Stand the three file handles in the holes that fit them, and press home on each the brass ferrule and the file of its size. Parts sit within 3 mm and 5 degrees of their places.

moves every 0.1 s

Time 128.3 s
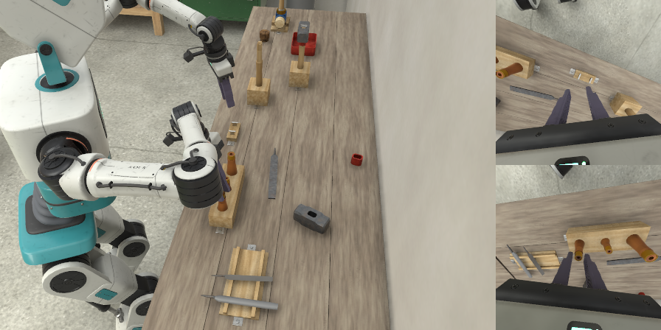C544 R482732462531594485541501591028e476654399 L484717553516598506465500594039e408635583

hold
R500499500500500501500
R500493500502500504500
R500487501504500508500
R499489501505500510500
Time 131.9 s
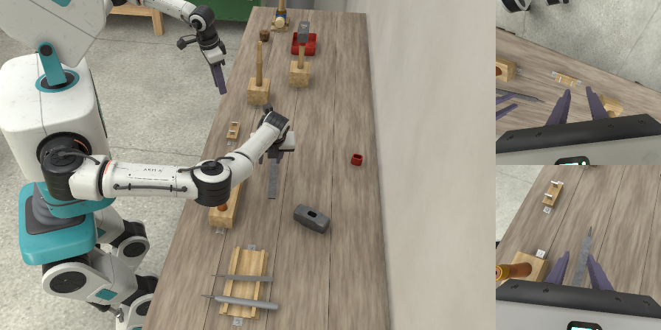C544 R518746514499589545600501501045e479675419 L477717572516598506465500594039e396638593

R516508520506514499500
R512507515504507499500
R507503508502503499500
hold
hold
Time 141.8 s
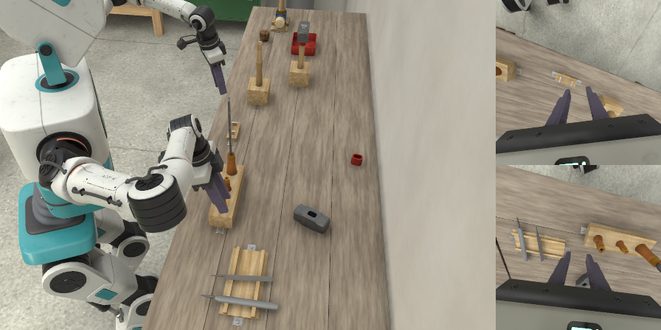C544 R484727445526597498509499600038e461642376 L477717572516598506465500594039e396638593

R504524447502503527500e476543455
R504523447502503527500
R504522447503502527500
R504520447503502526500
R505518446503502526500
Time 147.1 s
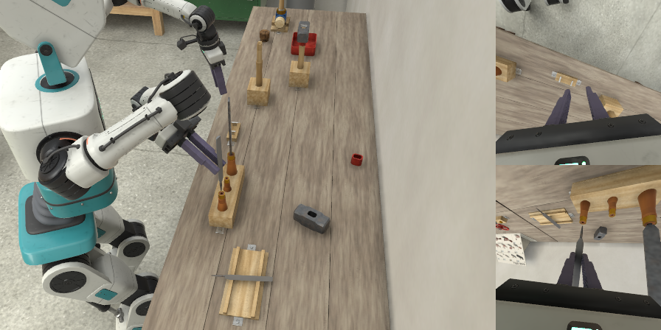C544 R481706462574550455552500585017e467632441 L477717572516598506465500594039e396638593

hold
hold
R500503499e499498501
R500506498e497497504
R500507499e496496506
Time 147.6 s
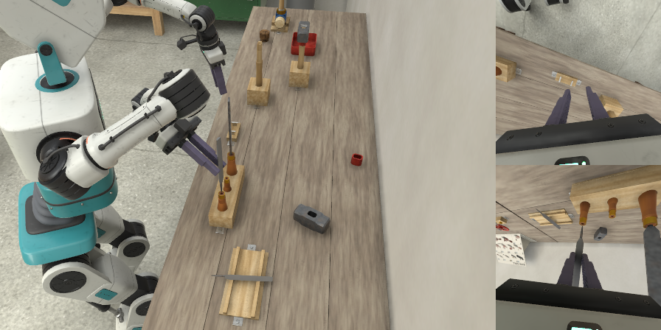C544 R482708462574550454552500585017e467631442 L477717572516598506465500594039e396638593

R500507500e496496506
R500507500e496497506
R500507500e496498506
R499505500e497498504
hold
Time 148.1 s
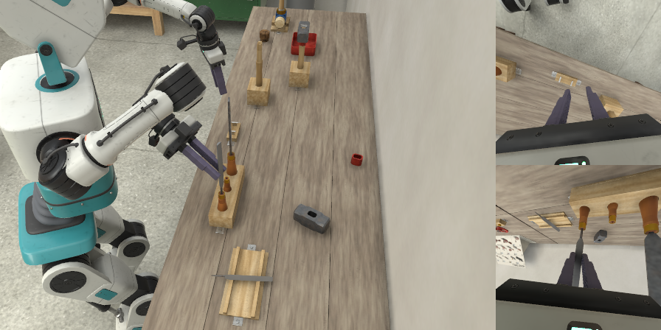C544 R482711462574550454552500585017e465630445 L477717572516598506465500594039e396638593

hold
hold
R500506500e496498506
R500512500e492496513
R500514501e490495516
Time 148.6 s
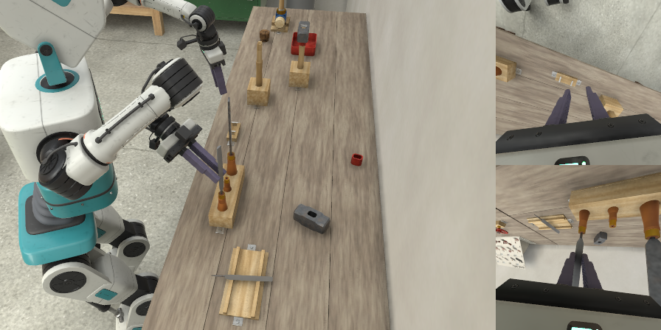C544 R482715462574549454552500585017e463629448 L477717572516598506465500594039e396638593

R500514501e490496515
R500514500e495502512
R499514500
R500518499
R500521500
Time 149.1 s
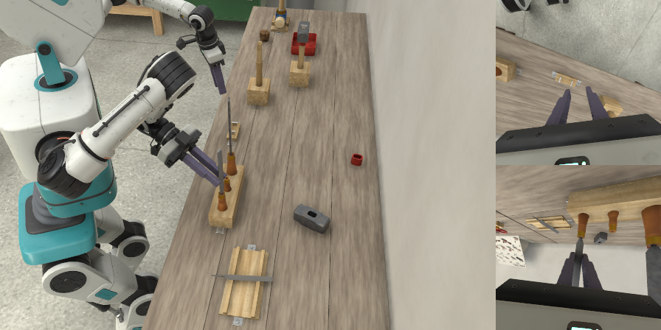C544 R482718462576545453553500585018e460629455 L476717572517598506465500594039e396637593

R499520500
R499515500
R499507500
R499498500
R499493500
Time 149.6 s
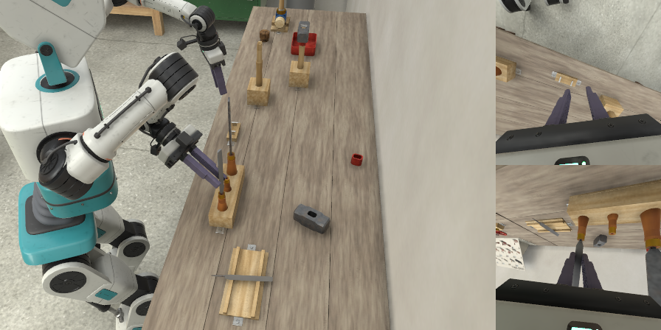C544 R482719462574549454552500585018e460629453 L477717572516598506465500594039e396638593

R500489500
R499492500
hold
hold
R500505500
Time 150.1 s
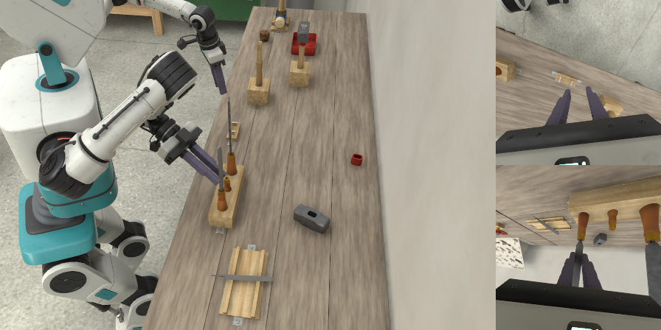C544 R482716462574550455552500585018e460627451 L477717572516598506465500594039e396638593

R500511500500500500514
R500509500
hold
hold
hold
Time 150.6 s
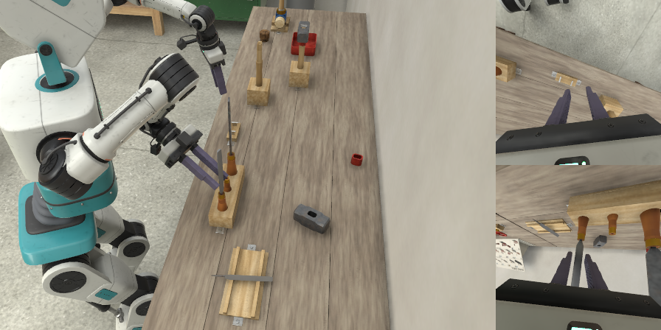C544 R482719462574550454552500585032e461629452 L477717572516598506465500594039e396638593

hold
R498499501
R490494505
R482489507501499502500
R478490494505497508503
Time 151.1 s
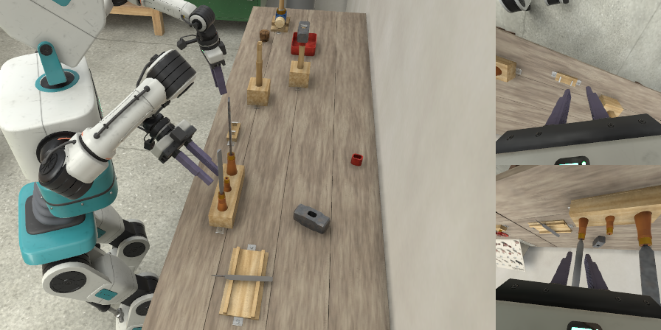C544 R476716463573552456551500586032e459628453 L477717572516598506465500594039e396638593

R479495479509495516500
R485502473511493521500
R491507475511493523500e507489409
R495510478511493524500e500501402
R497511479510493525500e497519399
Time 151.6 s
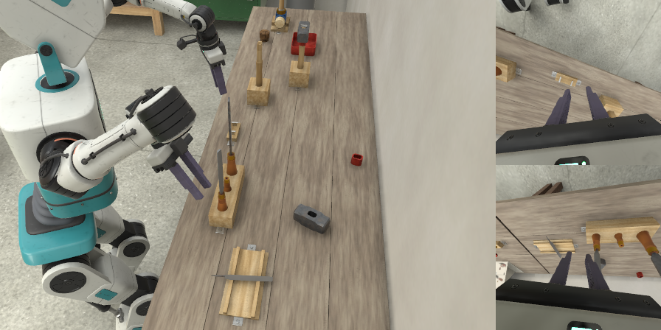C544 R470718450548585479539501592035e463622411 L477717572516598506465500594039e396638593

R499513477510492525500e490535401
R499515477510492526500e482546411
R500516478510491527500e478557426
R501516478508491528500e481557446
R502516477507491529500e487541471
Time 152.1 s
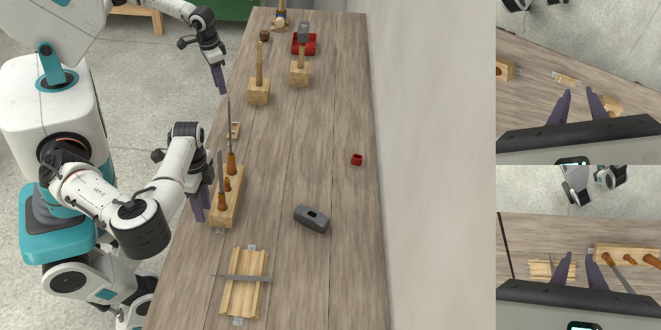C544 R470727438500600500524500597035e455648367 L477717572516598506465500594039e396638593

R503516477506490530500
R505516475505490529500e504517499
R508518472504490528500e514516510
R516520468503492524500
R529523463501496513500
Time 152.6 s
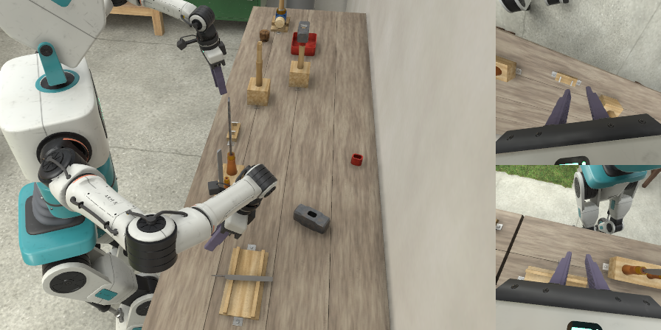C544 R476737422450587505508499600035e458658367 L477717572516598506465500594039e396638593

R538524462
R539521469499499499500
R535515478
R527510485
R518506491
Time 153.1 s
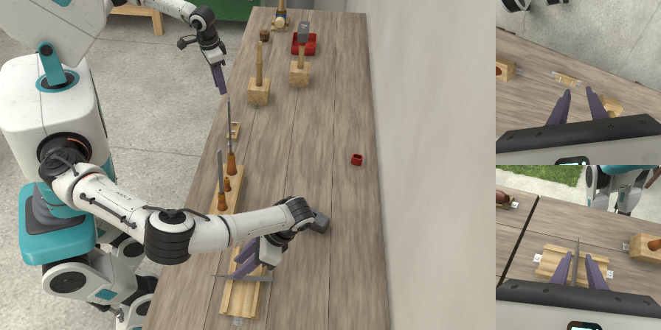C544 R493746409449586504507500600035e464663373 L477717572516598506465500594039e396638593

R508502496
R503500499
hold
hold
R502509500
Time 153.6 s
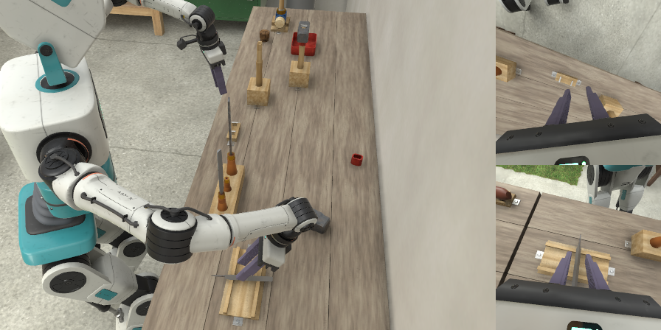C544 R495746409450587503507500600035e465663374 L477717572516598506465500594039e396638593

R504518499500499500500
R503520499
R502516500500500500492
R500510500
R500505500
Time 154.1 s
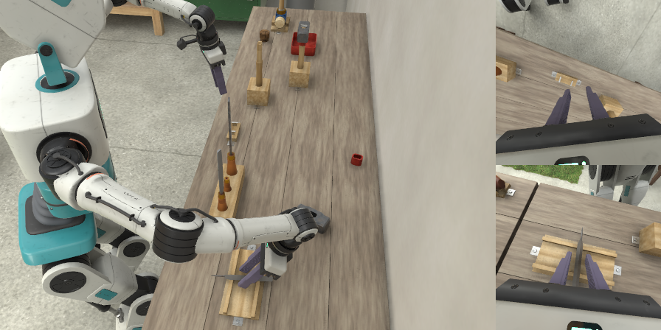C544 R496754409450586503506500600035e467666377 L477717572516598506465500594039e396638593

hold
hold
R500500500500500500492
hold
R500500500500500500492
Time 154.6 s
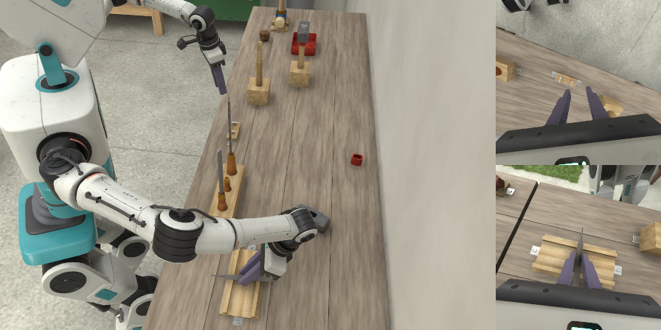C544 R496755409450587503506500600014e467666377 L477717572516598506465500594039e396638593

hold
R500500500500500500494
hold
R500500501500500500494
R500498501
R501487501
R503476504500500499500
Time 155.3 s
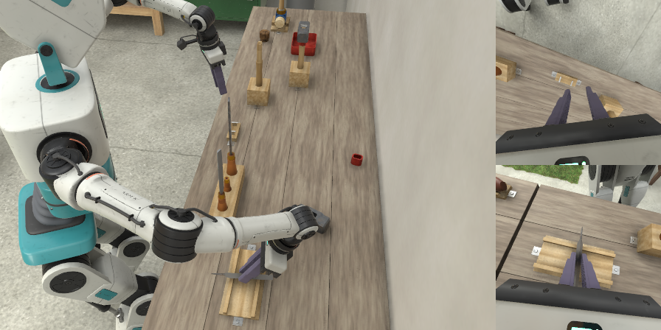C544 R496751409450587503506500600014e467666377 L477717572516598506465500594039e396638593

R513470516500500496500
R523469529499500492500
R531472540498501485500
R534475547498501478500
R529475550499501474500
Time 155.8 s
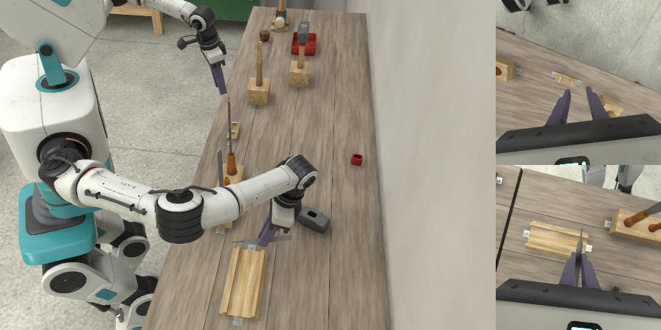C544 R510736429476597501507501600014e469658381 L477717572516598506465500594039e396638593

R522473551499502473500
R512470551498502473500
R504467551498501473500e499472512
R496466550498501473500e500471518
R490466548497502473500
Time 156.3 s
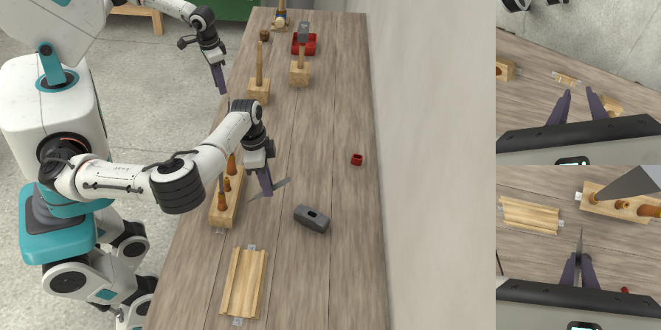C544 R513718456528596496510501599014e468644387 L477717572516598506465500594039e396638593

R483467545497502473500
R477466541497502473500
R469467535497502473500
R461470530497502474500
R455479524497502475500
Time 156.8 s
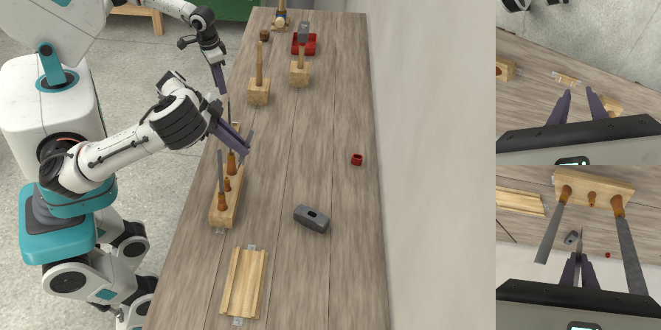C544 R496701476572569490513501599014e468627412 L477717572516598506465500594039e396638593

R454490520497502477500e484479578
R468512513498501483500e481488573
R485530505499501490500e488504556
R496531500499501496500
R500522499
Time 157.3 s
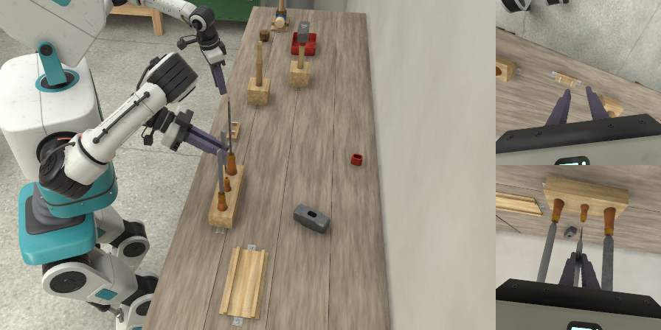C544 R485710481586550487515501599014e461625446 L477717572516598506465500594039e396638593

R500511500
hold
hold
hold
R501501500501500499500
R501503499501501499500
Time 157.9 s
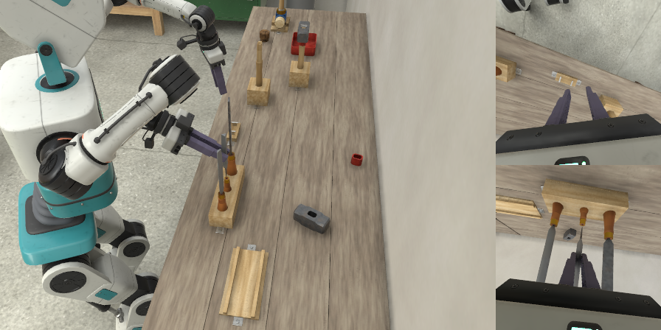C544 R485712481586550487515499599014e462627447 L477717572516598506465500594039e396638593

R501506499
R500507500
R500507500
R500507500
R500505500
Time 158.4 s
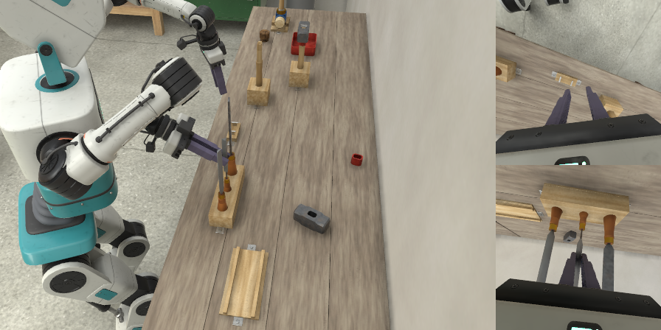C544 R485716481586550486516499599014e463629449 L477717572516598506465500594039e396638593

hold
hold
R500506500
R500512500
R500515500
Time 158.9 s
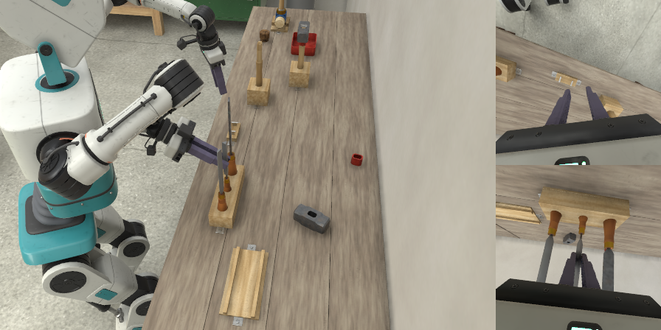C544 R485720481586550486516499599014e463632451 L477717572516598506465500594039e396638593

R499514500
R500513500
R499515500
R499519500
R500522500
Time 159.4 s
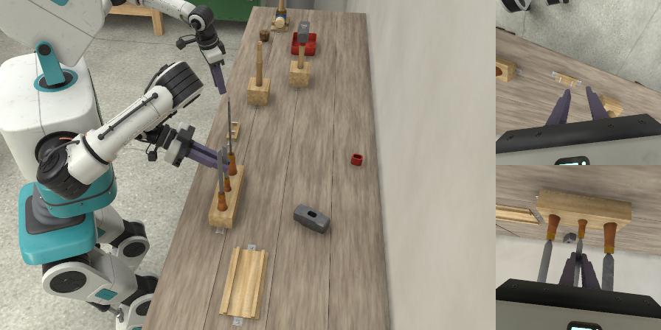C544 R485722481588545485517499599014e463636456 L476717572517598506465500594039e396637593

R499522500501499506500
R498520500
R498512500
R498504500
R499498500
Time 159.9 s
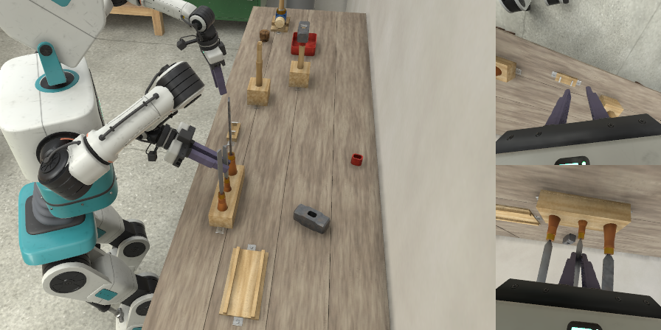C544 R485723481587548486516500599014e463635455 L477717572516598506465500594039e396638593

R499494500
R499493500
hold
hold
hold
R500503500
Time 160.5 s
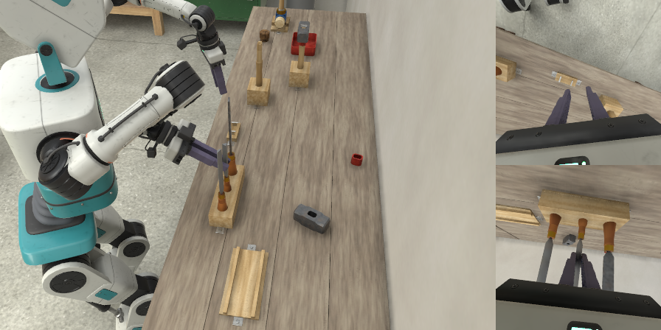C544 R485721480586550487516499599014e463633452 L477717572516598506465500594039e396638593

R500506500500500500514
hold
hold
R499500500
R498500501
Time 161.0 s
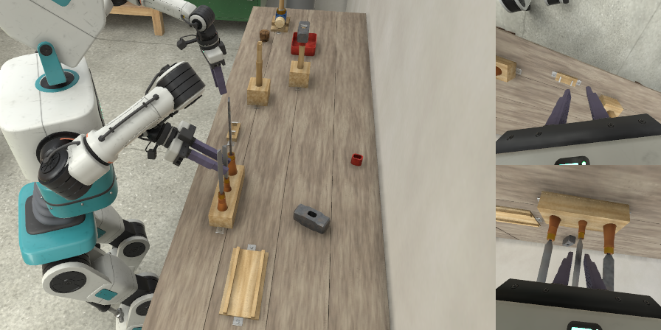C544 R485722480586550487516499599028e464634453 L477717572516598506465500594039e396638593

R493497502
R487493502
R480492503501500503500
R476494504501500507522
R477500503501500510500
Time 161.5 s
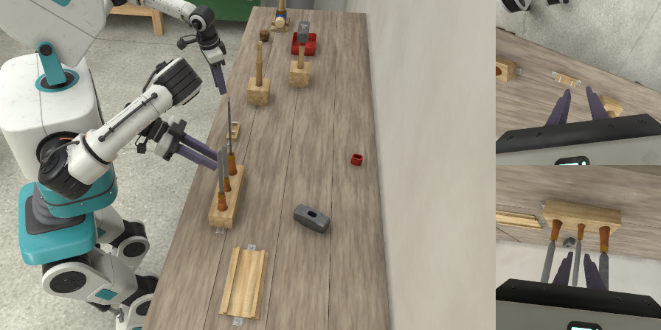C544 R477719482583554487516499599028e462632453 L477717572516598506465500594039e396638593

R480506503502500512500
R483510503502500512500
R486510502501500510500
R488508502501500507500
R491506502500500504500
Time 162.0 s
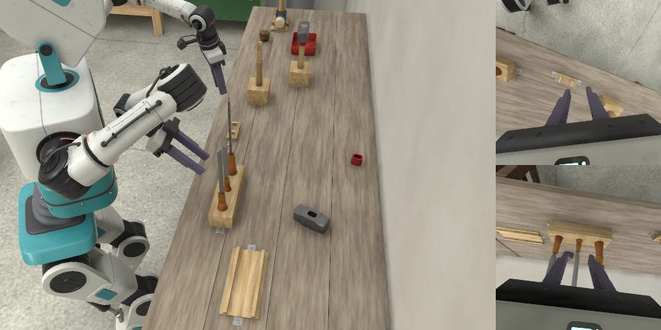C544 R468723483571569489516500599050e465633449 L477717572516598506465500594039e396638593

R495503501500500502500
hold
hold
hold
hold
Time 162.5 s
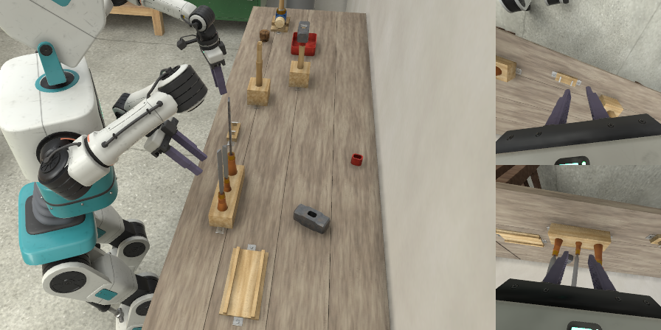C544 R466724484570571489516500599050e465634449 L477717572516598506465500594039e396638593

hold
hold
hold
hold
hold
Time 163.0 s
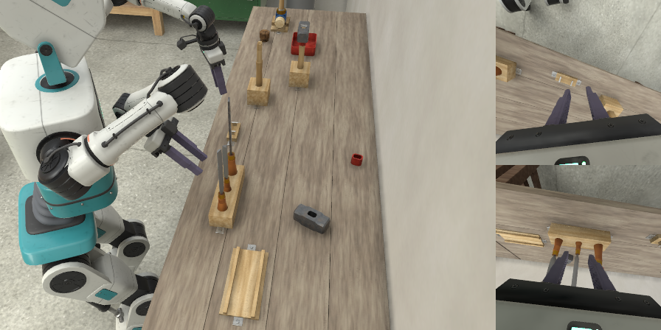C544 R466724483570571489516500599050e465634449 L477717572516598506465500594039e396638593

done
